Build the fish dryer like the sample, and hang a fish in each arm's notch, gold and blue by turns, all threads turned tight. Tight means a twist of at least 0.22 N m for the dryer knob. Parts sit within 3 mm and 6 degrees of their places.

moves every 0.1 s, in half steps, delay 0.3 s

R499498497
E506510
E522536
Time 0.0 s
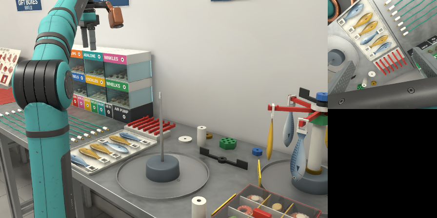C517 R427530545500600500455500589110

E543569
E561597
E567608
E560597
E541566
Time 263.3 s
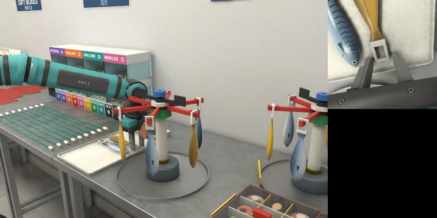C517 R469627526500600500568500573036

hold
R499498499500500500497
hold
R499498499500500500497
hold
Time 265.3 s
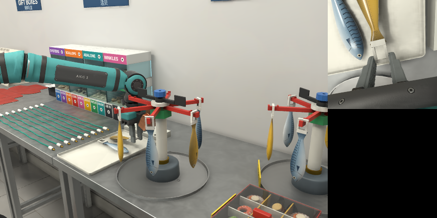C517 R469616526500600500568500573025

R456352538
R458356537500496500500
R479370528500476500500
R506390516501448501500
R547426499501416502500
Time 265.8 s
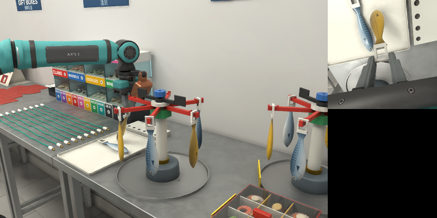C517 R463587532500600500568500573025

R579458485501388502500
R599482474500372500500
R608492469500364500500
R608494467500362500500
R609492467500362500500
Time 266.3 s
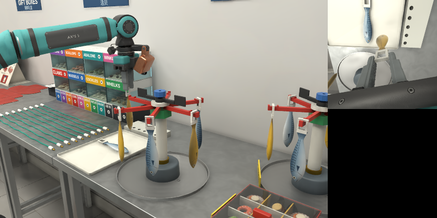C517 R465568535500600500538500593025

R609494467500362498500
R610494467501362498500
R605494464501364498500
R596494459500374500500
R568496451500404500500
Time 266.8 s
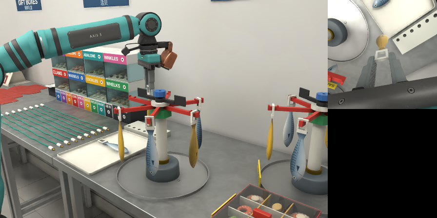C517 R486566530500600500449500586025

R538496445500438500500
R511496455500468500500
hold
hold
hold
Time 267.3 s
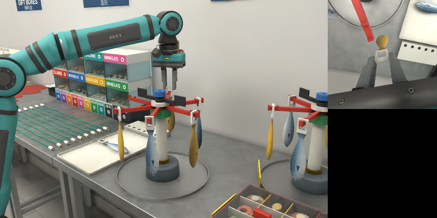C517 R503566522500600500404500527025

hold
hold
R495498487
R492498475
R489498461
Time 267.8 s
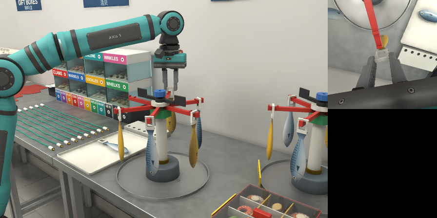C517 R504566518500600500402500522025

R489498459
R490504465
R492510475
R495510485
hold
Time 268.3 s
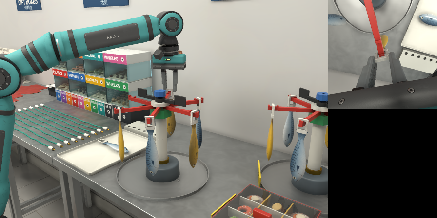C517 R503566513500600500402500522025

hold
hold
hold
hold
hold
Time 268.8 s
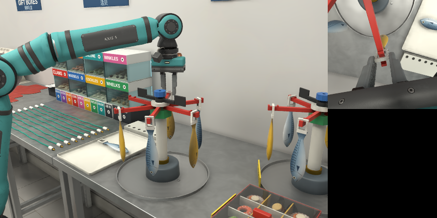C517 R502568510500600500402500522025

hold
hold
R498498500500498500512
hold
hold
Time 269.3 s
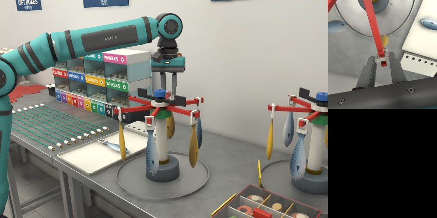C517 R502568510500600500402500522025

R498486509500496498500
R496472519502490498500
R485492544502478500500
R466534568502462500500
R432574578502452500500
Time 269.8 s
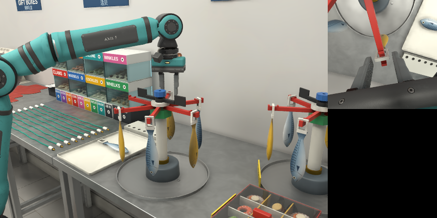C517 R502567511500600500402500520037

R396590577502448500500
R369590566500448500500
R355588559500450500500
R352590554500450500500
R349590554500452500500
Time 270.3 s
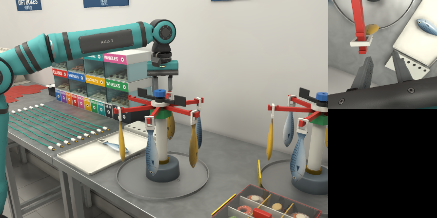C517 R492576523500600501400500494037

R350590553500452500500
R350588555500452500500
R349588554500450500500
R349588552500450500500
R354588551502452501500
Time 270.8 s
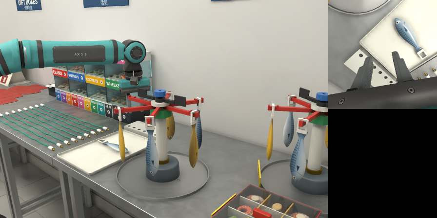C517 R467592533500600500406500465037

R360588549502456501500
R390582539502464501500
R424574526502476501500
R461554513
R483532506
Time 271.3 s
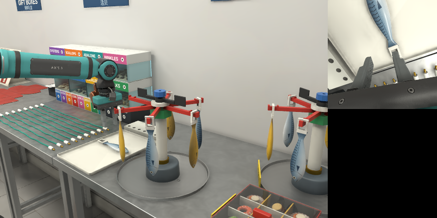C517 R438610543501600500423501437037

R493512501500498500500
hold
hold
hold
R496514496500498500500
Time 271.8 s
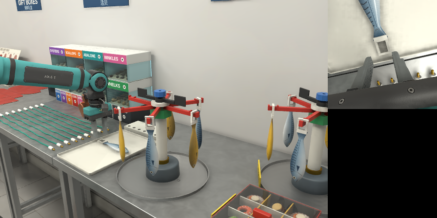C517 R429621547500600500430500429037

R494530494500496500500
R493540493
R494540494500496500500
R497526497
R499514499
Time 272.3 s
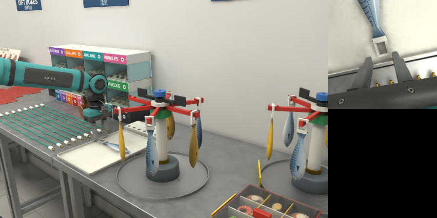C517 R428623547501600500431500428037

hold
R499500499500500500497
R499498499500500500496
hold
R499498499500500500497
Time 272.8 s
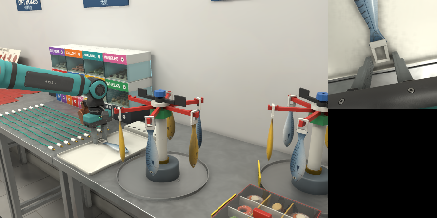C517 R428628546501600500432500427037

hold
R499498499500500500497
hold
R499498499500500500497
hold
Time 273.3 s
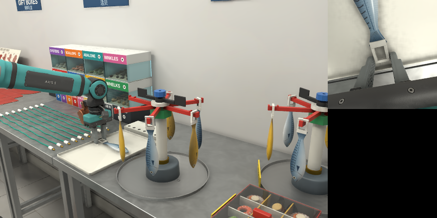C517 R428628546500600500432500427026

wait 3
R499472499
R500442497
R505402493
R512374486
R519360480
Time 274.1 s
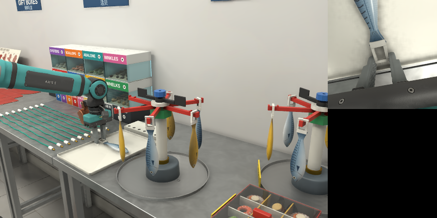C517 R428628546500600500432500427025

R525354474
R529354470
R534354466
R538356462
R541358459
